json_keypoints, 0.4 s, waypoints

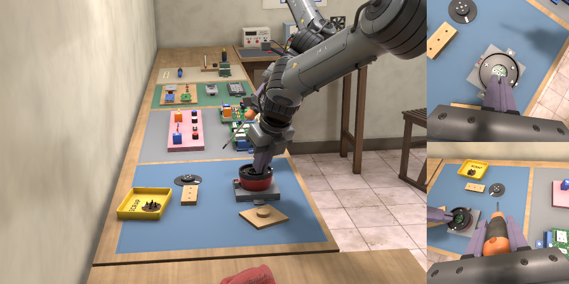R 315 -137 172, 67 23 -71, 32 -95 -1, 33. L 337 45 80, 17 -42 -89, -92 -39 0, 4. Base. Camera 506 1176 544, -5 -94 -33, -100 7 -4
{"right": {"points": [235.0, -164.4, 257.3, 306.5, -111.7, 172.4, 323.5, -161.6, 172.1]}, "left": {"points": [315.8, 95.3, 186.9, 325.7, 40.2, 80.0, 347.6, 49.4, 80.0]}, "base": [0.0, 0.0, 0.000]}

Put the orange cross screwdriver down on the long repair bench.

{"right": {"points": [235.1, -164.5, 257.4, 308.7, -118.0, 172.5, 321.5, -155.6, 172.3]}, "left": {"points": [315.9, 95.3, 186.9, 324.3, 39.6, 80.1, 349.1, 50.0, 80.0]}}
